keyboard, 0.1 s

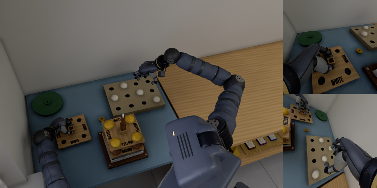R 87 1002 921, 0 100 0, -95 0 30, 38, tips 15 10 114, 15 83 115, 6 44 74, -10 41 66, -21 39 59. L -273 1163 729, 54 81 22, 38 0 -92, 21, tips 15 -29 124, 24 -65 125, 6 -65 124, -9 -40 60, -21 -41 54. Base. Camera 1199, 5 77 64, 100 -7 0

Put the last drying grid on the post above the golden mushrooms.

L> r3 x15 thumb 0 -4 -2 index 0 1 0 middle 1 2 -1
